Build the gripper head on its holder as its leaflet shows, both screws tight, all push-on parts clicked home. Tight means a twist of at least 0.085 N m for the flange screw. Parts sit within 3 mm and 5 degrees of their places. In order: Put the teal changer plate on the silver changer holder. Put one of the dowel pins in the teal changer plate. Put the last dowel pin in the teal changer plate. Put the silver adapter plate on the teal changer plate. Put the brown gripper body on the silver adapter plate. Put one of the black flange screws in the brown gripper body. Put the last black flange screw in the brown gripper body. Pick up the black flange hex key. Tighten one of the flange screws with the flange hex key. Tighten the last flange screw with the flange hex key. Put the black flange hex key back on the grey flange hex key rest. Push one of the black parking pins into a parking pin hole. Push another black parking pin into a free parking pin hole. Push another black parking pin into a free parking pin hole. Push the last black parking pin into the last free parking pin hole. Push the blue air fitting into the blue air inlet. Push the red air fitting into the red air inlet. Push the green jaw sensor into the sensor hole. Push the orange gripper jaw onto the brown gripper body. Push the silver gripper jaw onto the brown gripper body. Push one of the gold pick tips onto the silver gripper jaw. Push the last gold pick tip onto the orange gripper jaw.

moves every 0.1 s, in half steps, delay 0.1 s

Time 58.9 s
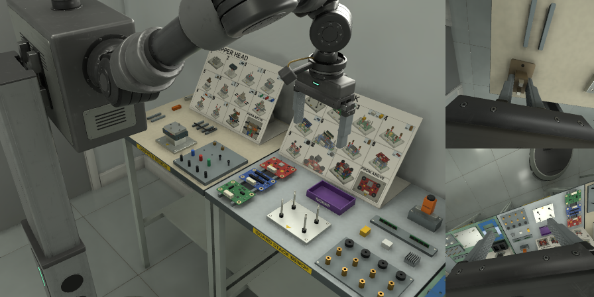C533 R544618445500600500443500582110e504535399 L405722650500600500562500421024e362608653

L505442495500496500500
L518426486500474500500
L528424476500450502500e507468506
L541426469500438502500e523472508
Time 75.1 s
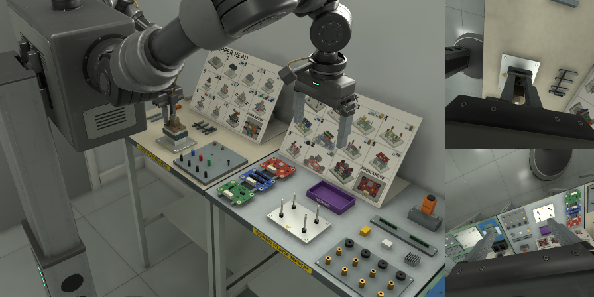C533 R544618445500600500443500582110e504535399 L445708620500600500575500566021e403606650

L500484500
L500466500
L503446497
L509438490500504500500
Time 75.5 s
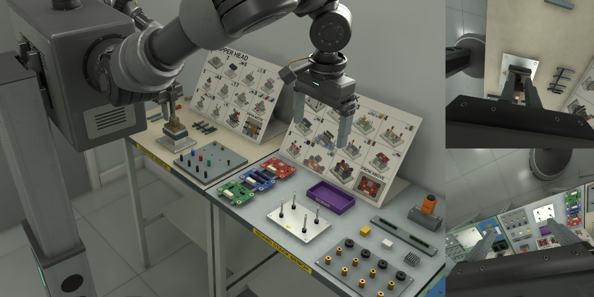C533 R544618445500600500443500582110e504535399 L445703620500600500575500566021e403604651

L529438474500518500500
L550450455500530502504
L570466439500538502500e589478466
L579482431500538502500e597486456
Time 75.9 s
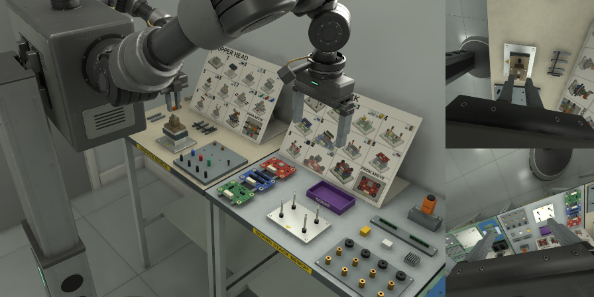C533 R543618445500600500443500582110e504535399 L452692614500600500584500554025e409597650

L581492427500538500497e599490448
L579498427500538500500
L579498427500538500500
L579498427500538500500
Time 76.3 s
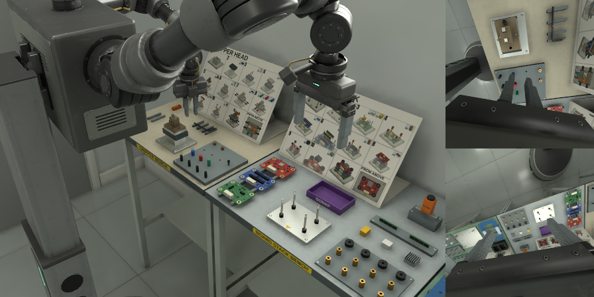C533 R544618445500600500443500582110e504535399 L470690599499600500596500528022e429595639

L580502425500538500500
L582506425499538498500
L577518430499538498505
L568534438500540500500e558516421
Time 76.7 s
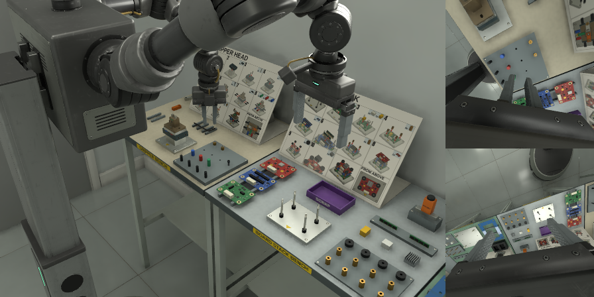C533 R544618445500600500443500582110e504535399 L484691585499600500600501505022e446596624

L558558448500540500497e552530420
L550576456500538498500
L534582469500530498500
L521572482500520498500
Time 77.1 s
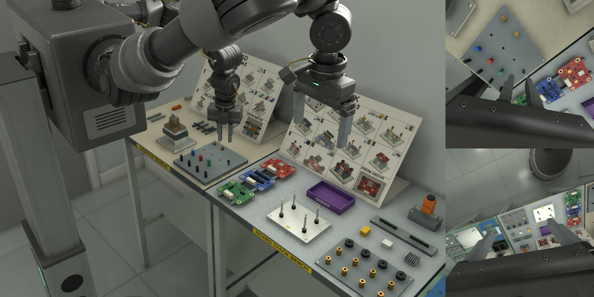C533 R544618445500600500443500582110e504535399 L497702574499600500597501477024e457602608

L510552492500510498500
L502532499
L498514501
L498506501
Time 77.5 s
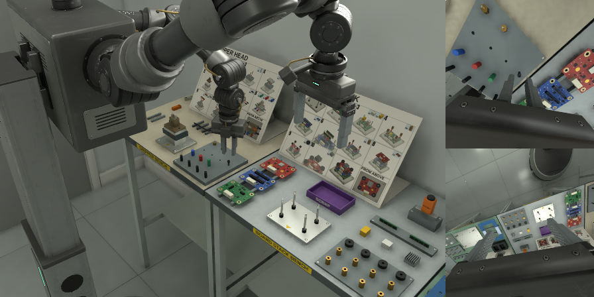C533 R544618445500600500443500582110e504535399 L500714571499600500594501467024e459610601

hold
hold
hold
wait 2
L500508502
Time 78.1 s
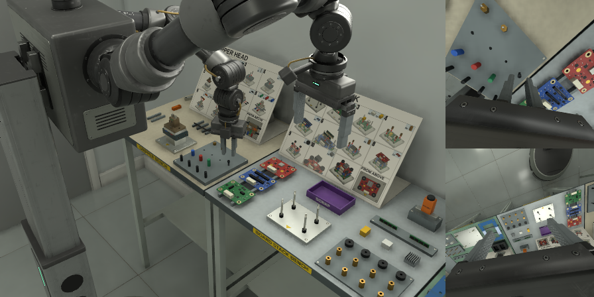C533 R544618445500600500443500582110e504535399 L500714571500600500595500467024e459611601

L500520500
L498532500
L500536500
L500528498
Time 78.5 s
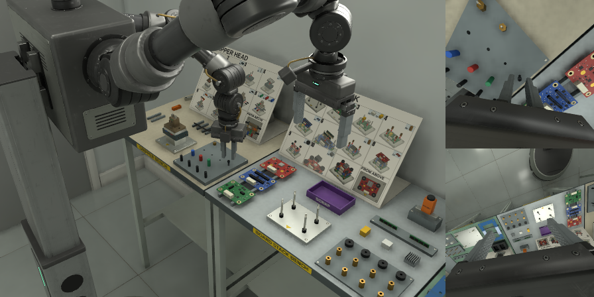C533 R544618445500600500443500582110e504535399 L500719571500600500595501467024e459613600

L500516500
hold
hold
hold
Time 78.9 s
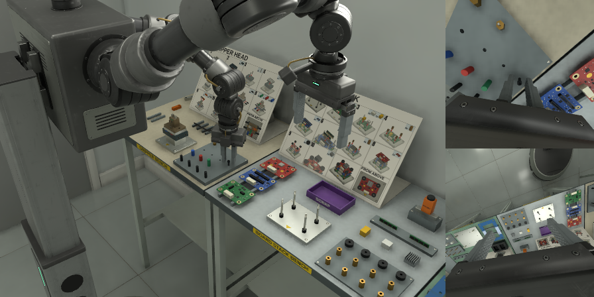C533 R544618445500600500443500582110e504535399 L500722571500600500595500467024e459616598

L500500500500500500476
hold
hold
hold
hold
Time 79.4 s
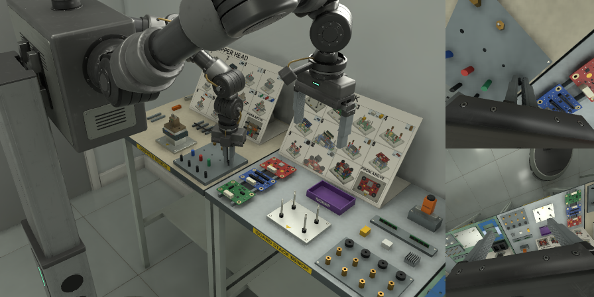C533 R544618445500600500443500582110e504535399 L500722571500600500595500467009e459616598

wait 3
L500492500
L500484500
L500468502
L497456503498502500500
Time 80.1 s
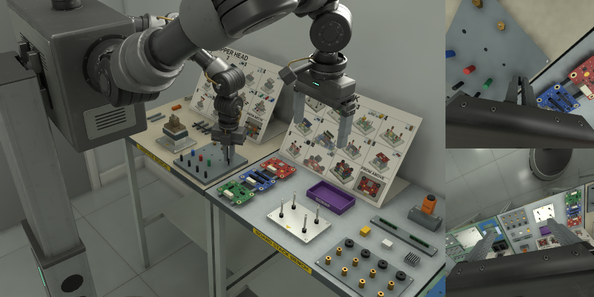C533 R544618445500600500443500582110e504535399 L500720571500600500595500467009e459615599

L487450511498518500500
L470452524500540500500e492446541
L453458540500564500500
L440464551500580502500
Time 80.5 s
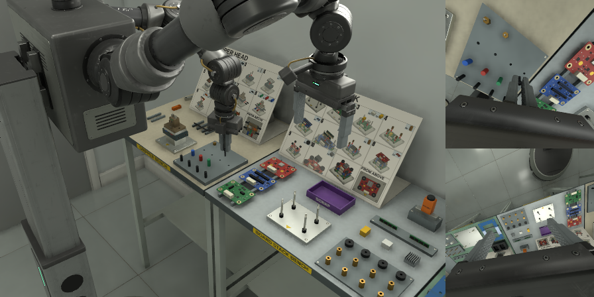C533 R544618445500600500443500582110e504535399 L496710575500600500586500450009e458607605

L433470556500586502500
L433470558500588500500e457460568
L433468558500590500500e451464568
L433468556500590502500e447472565
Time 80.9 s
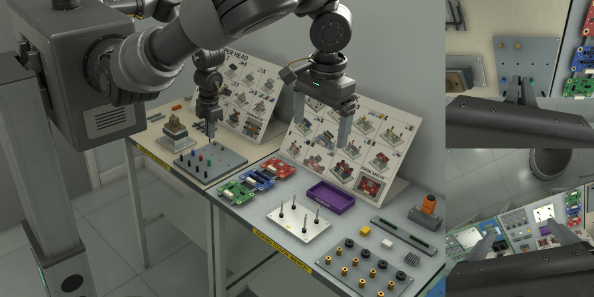C533 R544618445500600500443500582110e504535399 L483703586500600500541500409009e451596619

L433468556500592502500e444472563
Re499500498 L433470556500592502500e435478563
L434468558500590500500e432476560
L435472556500588500500e434472552
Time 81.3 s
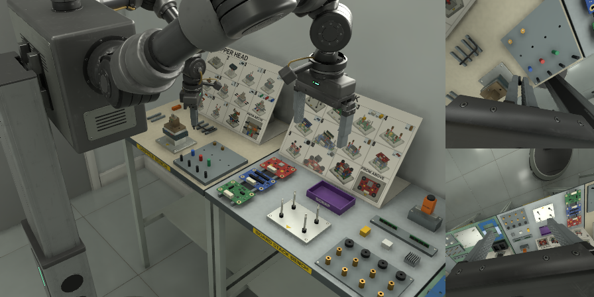C533 R544618445500600500443500582110e504535399 L469697597500600500477500403009e438590632

L441474549500582500500e435480546
L451482540500568502500e441494539
L466498529500546502500e459510525
L479520518500528500500e478518513
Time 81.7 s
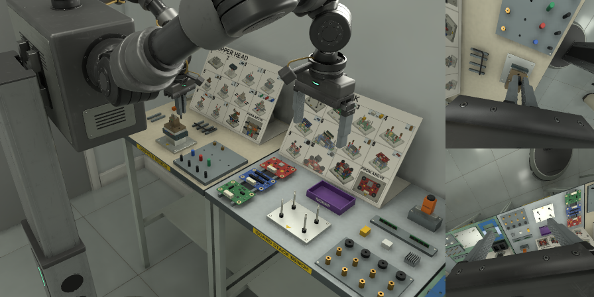C533 R544618445500600500443500582110e504535399 L457692607500600500430500428009e425587642

L490536508500514500500
L497542503
L500536500
L500524500
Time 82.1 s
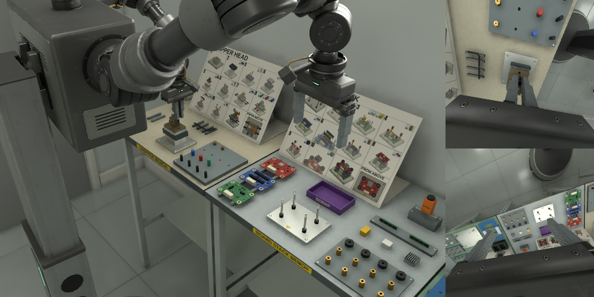C533 R544618445500600500443500582110e504535399 L455699609500600500424500435009e422591644

L500510500
hold
L500502500
hold
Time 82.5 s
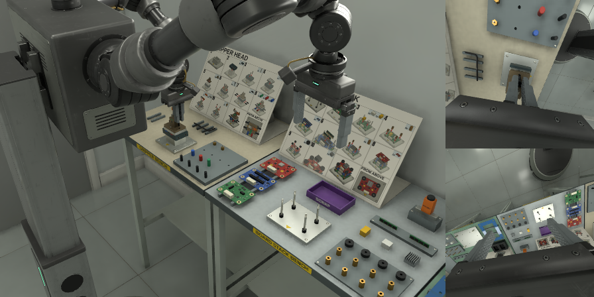C533 R544618445500600500443500582110e504535399 L455701609500600500424500435009e422594644

L500500500
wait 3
L500502500
L500504500
L499506498
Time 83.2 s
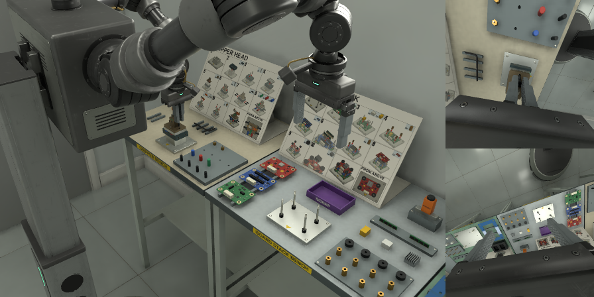C533 R544618445500600500443500582110e504535399 L455701609500600500424500435009e422594644

L499508498
L500510500
L500510500
L500510500
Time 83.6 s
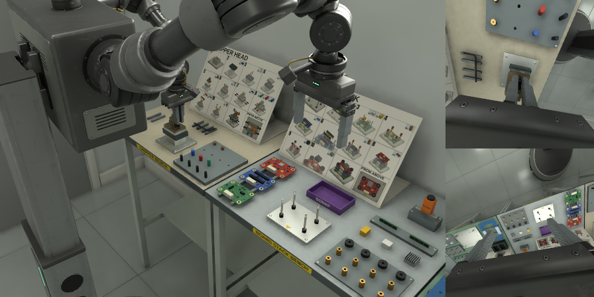C533 R544618445500600500443500582110e504535399 L455703608500600500424500435009e423595643

L500512500
L500512500
L498512500
L500510500
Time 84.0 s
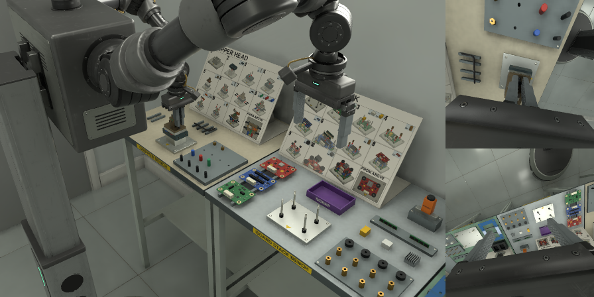C533 R544618445500600500443500582110e504535399 L455705608500600500424500435009e423597643

L500510500
L500510500e493516502
L498512500e489524503
L500510502e491520502
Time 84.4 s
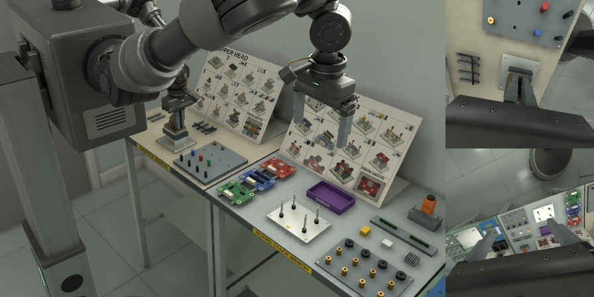C533 R544618445500600500443500582110e504535399 L456708608500600500424500435009e423600643

L500500500e500500500
Le502494500
hold
hold
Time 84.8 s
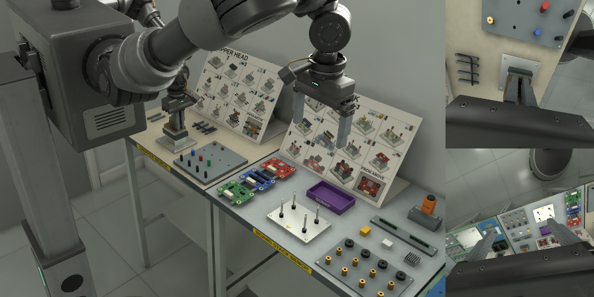C533 R544618445500600500443500582110e504535399 L455708608500600500424500435009e422601643

hold
hold
L500500502500500500515
L500500502500500500512
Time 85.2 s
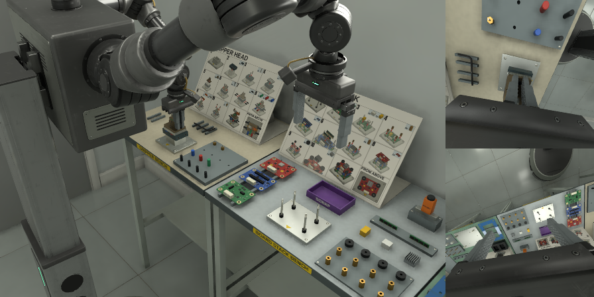C533 R544618445500600500443500582110e504535399 L455708608500600500424500435009e422601643

hold
L500498500
hold
hold
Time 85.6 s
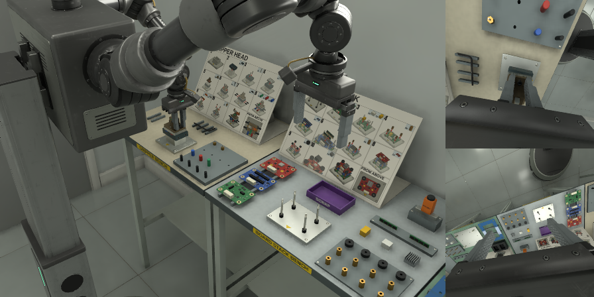C533 R544618445500600500443500582110e504535399 L455708609500600500424500435021e422601643

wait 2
R499502498
R498506491502500500500
R497510485504498501500
R496516481506496501500e492518475
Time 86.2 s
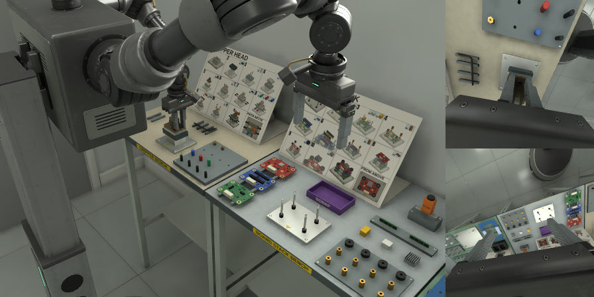C533 R544619444500600500443500582110e504536398 L455708609500600500424500435021e422601643

R495522476506496499500e489522470
R494528474508496500500e486530464
R492534475510492502500e487540460
R487542476512490503500e488548458
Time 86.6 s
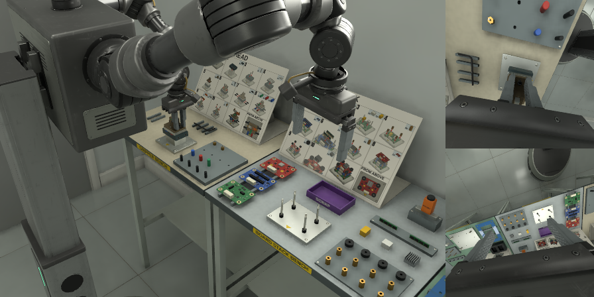C533 R543623440499600505441495581110e502541391 L455708608500600500424500435021e422601643

R484552480514488503500
R482560488514484503500
R480566497516480504500
R477572509518478502500e500582465
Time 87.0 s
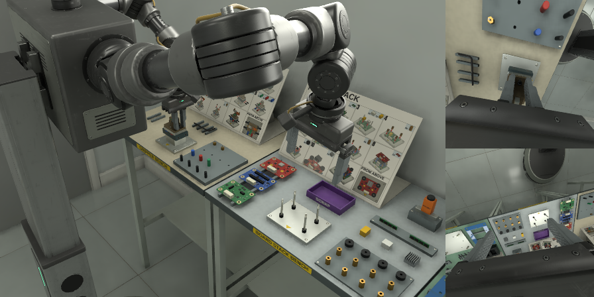C533 R540633436496599515434486574110e500553383 L455708608500600500424500435021e422601643

R475574525520474503500e507592471
R472576539520468501500e514594483
R471576553518462500500e523592491
R469574567519458498500e533592508
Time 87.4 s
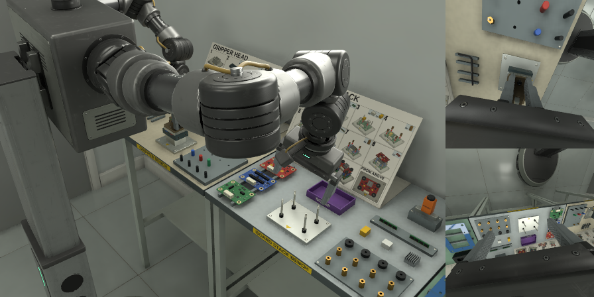C533 R536647439491596525424477560110e501571377 L455708608500600500424500435021e422601643

R469568579519454498500e541586518
R467560587520450495500e546578530
R464554590518446494500e550578539
R463546594517442490500e556568551
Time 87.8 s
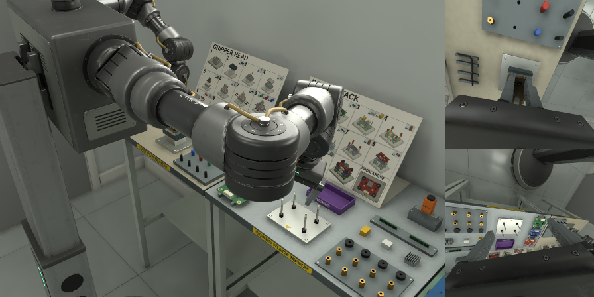C533 R529662453482592535409471530110e509589380 L455708608500600500424500435021e422601643

R467538593515440487500e561546562
R468530589512440484500e565524571
R471522579509438482500e564512577
R473516570507438481500e559500578
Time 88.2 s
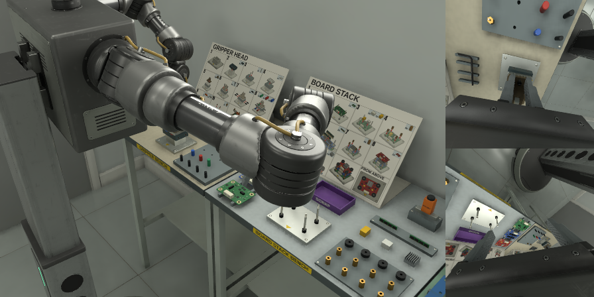C533 R521672474473590535404479481110e521600393 L455708608500600500424500435021e422601643

R475512560505438481500e556490582
R484508548501440478500e551478580
R493504535500442475500e545468579
R500500527498446475500e539458575
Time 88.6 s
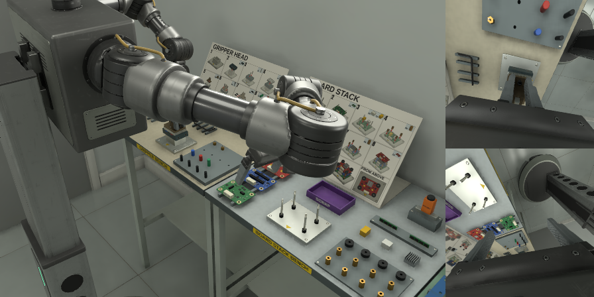C533 R517675486472592528417491444110e533598410 L455708609500600500424500435021e422601643

R506498518495450476500e533452570
R512496509493454478500e523448565
R518494502491458477500e518450562
R521492497491462479500e514446555
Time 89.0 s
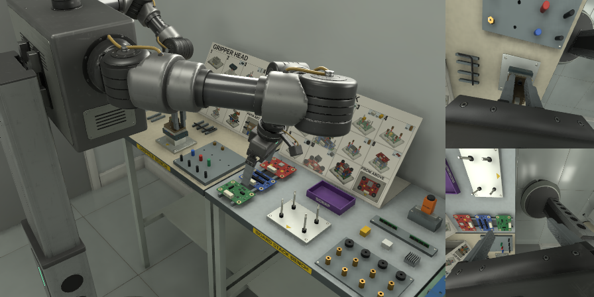C533 R518675492481597515448503415110e540588424 L455708609500600500424500435021e422601643

R522488495490466481500e510450546
R523490491490470483500e506454543
R521490491491476486500e503460532
R520488493493482488500e500464525
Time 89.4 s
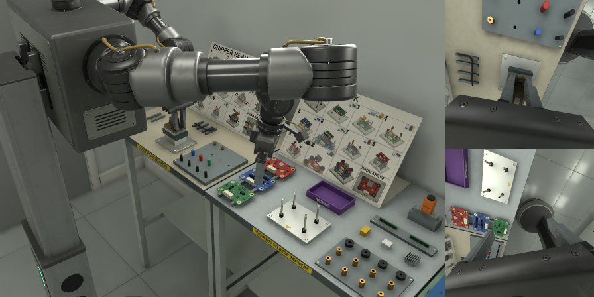C533 R522673490493600504471502404110e542578434 L455708608500600500424500435021e422601643

R514492493494486490500e500476518
R510494494498492493500e497482512
R505496497499496496500
hold
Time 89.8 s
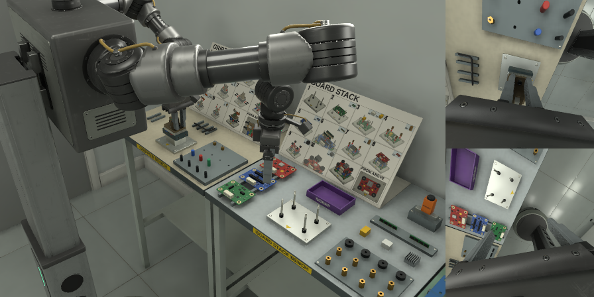C533 R525671489499600501481500402110e542572438 L455708609500600500424500435021e422601643

hold
hold
L500484500
L500466500
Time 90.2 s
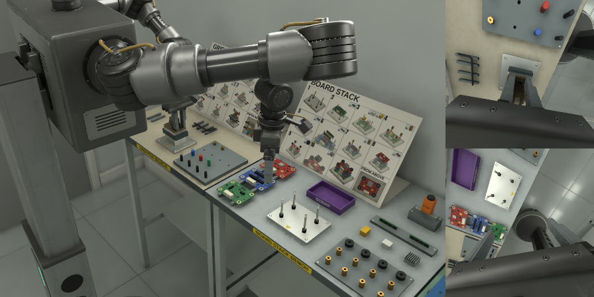C533 R526671489500600500482500402110e542572439 L455708608500600500424500435021e422601643

R500500500 L501448502500496500500
L502446507500486500500
L510460517500458500500
L518482527500428500500
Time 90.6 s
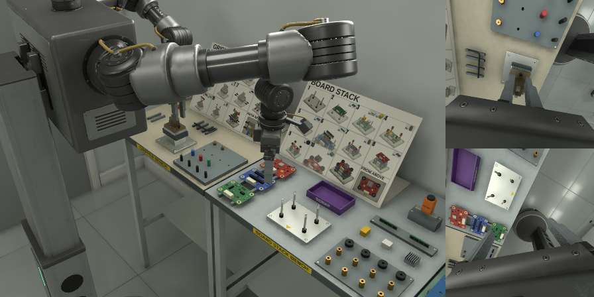C533 R526671489500600500482500402110e542572439 L456699609500600500427500432021e421594645

L523496534500412500500e495498503
L526500539500408500500
L527498540500408500500
L527500540500408500500
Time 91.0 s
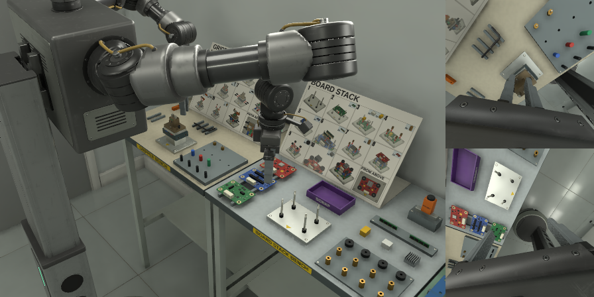C533 R526671489500600500482500402110e542572439 L461697617500600500484500401021e419594646

L527500542500408500500
L529500542500408500500
L527502542500408500500
L527504540500410500500
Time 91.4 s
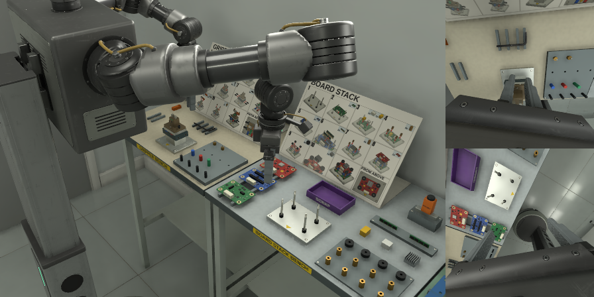C533 R526671489500600500482500402110e541572439 L467697625500600500548500412021e418597646

L525510535502408500500
L520520527502410500500e508522492
L515532522500408500500e511530490
L512540517500408500500
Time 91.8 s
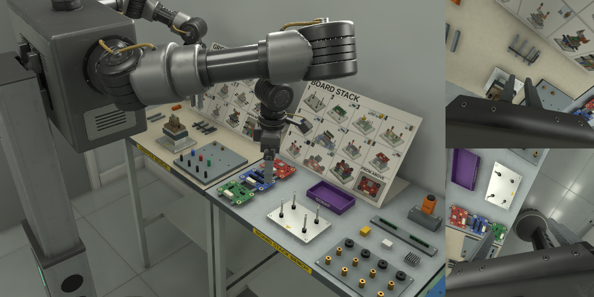C533 R526671489500600500482500402110e542572439 L471700632500600500592500460021e419601645

L509546514502408500500
L509546514502410499500
L509546514500410498500
L509548514500412500500
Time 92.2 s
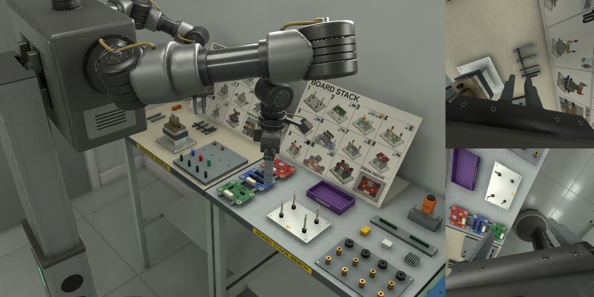C533 R526671489500600500482500402110e542572439 L473709636500600500597500525021e421610642

L508550510500430500500
L504550507500452500500
L503540505500476500500
L501526502
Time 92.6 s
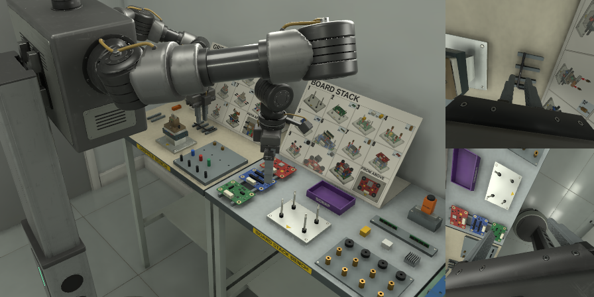C533 R526671489500600500482500402110e542572439 L475719638500600499576501565021e422619639

L500514498502500499500
hold
hold
hold
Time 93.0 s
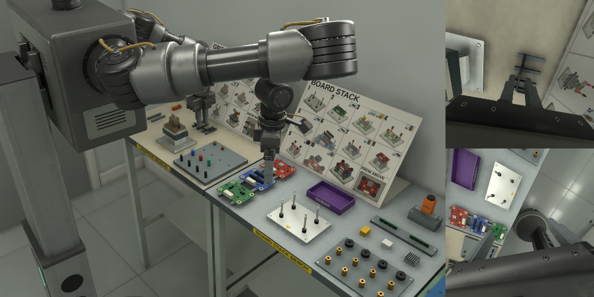C533 R526671489500600500482500402110e542572439 L475722638500600500575500566021e423622637

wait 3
L498502500
L498506500
L498512501498502501500
L498512500
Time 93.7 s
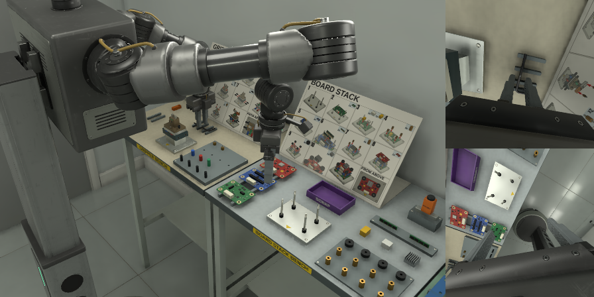C533 R526671489500600500482500402110e542572439 L475722638500600500575500566021e422622637

L498512500
L498512500
L500512500
L500512500
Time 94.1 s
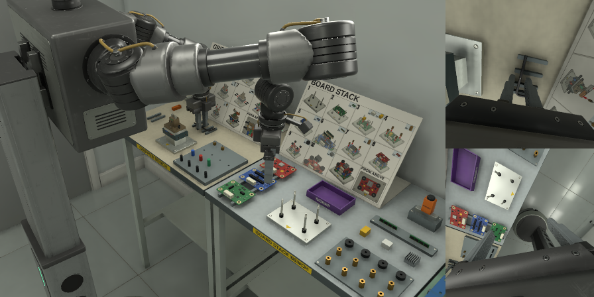C533 R526671489500600500482500402110e542572439 L475725638499600499576501565021e423624636

L500508500
L500504500
hold
L500500500500500498479
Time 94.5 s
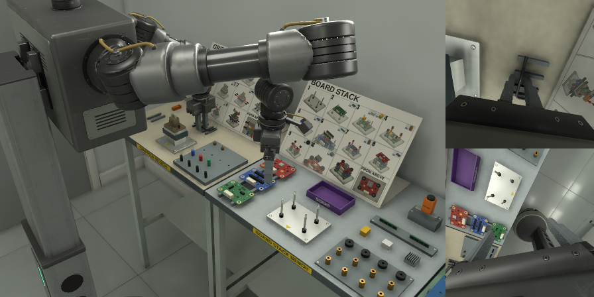C533 R526671489500600500482500402110e542572439 L475727638499600499576501565021e424625635

hold
hold
hold
hold
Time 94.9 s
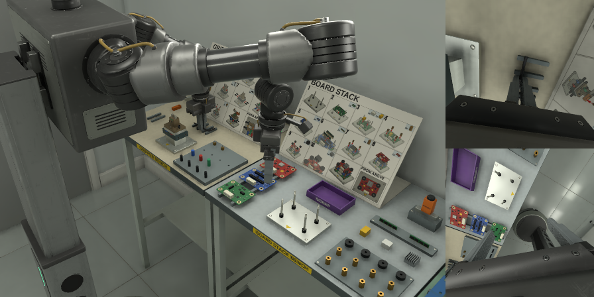C533 R526671489500600500482500402110e542572439 L475727638500600499576500565005e423625636

hold
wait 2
R495496521506494501493 L500492500
R491492545514486503481 L500482500
R485488570523478506500 L500464498
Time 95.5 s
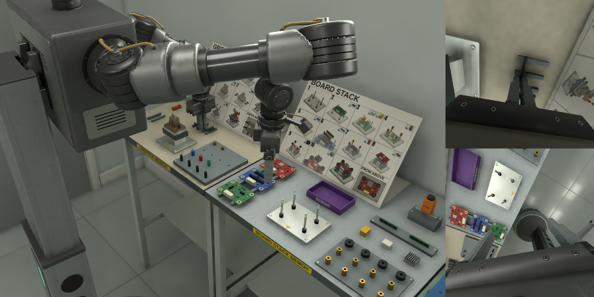C533 R525671490500600502484502401106e542572439 L475726638500600499576500565005e423624636

R479486586527474507486 L502448490e496466517
R477484593532472506500 L513440464491500494500e493464521
R479482596532470506488 L526440436482502488500e485476519
R477482593531470508500 L530442419477504484500e482488516
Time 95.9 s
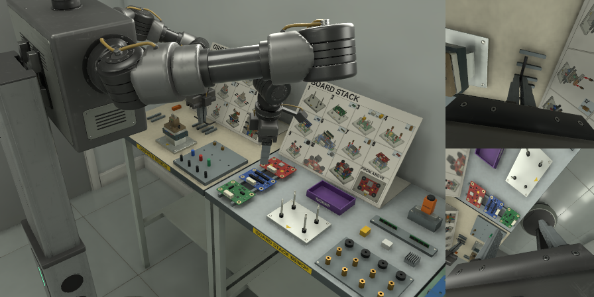C533 R522668507494598519501519402078e542574441 L476717634502600498576500565005e421618639

R477480595533470508487 L534442410476504482500e485492513
R477482595533470508500 L535442408476504482500
R477480593534472506487 L535442406476504482500
R477480593534472506500 L535440406474504481500
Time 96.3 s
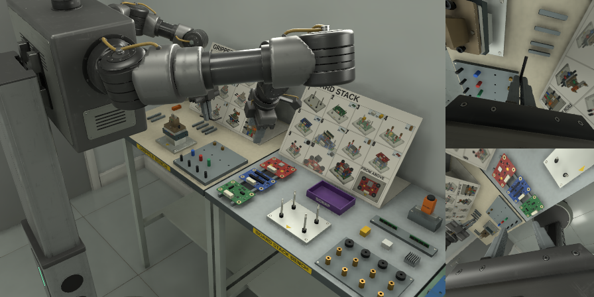C533 R517664527483591538520541411053e543578445 L483705617514597482578501563005e418616642

R477480593533470508487e504524534 L535440406474504481500
R475480595531470508500 L535440406474504481500
R475482593532472506495 L535440406476504482500
R477492579525478506500 L536438404474504481500
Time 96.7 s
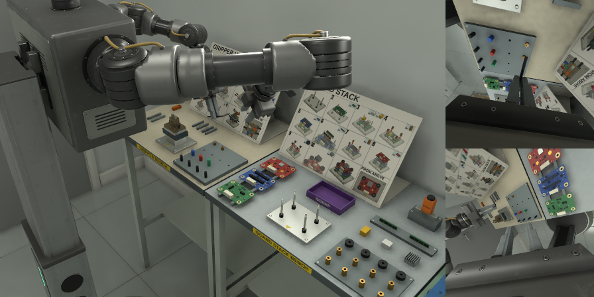C533 R512660546469580552534560428027e544583453 L490692597526590465580501561005e416617642

R480502559517484504500 L535438406474504481500
R485510536510492502500 L534440410476504482500e511512490
R489512518 L530446419479504485500e513508491
R494508507 L521456437482504488500
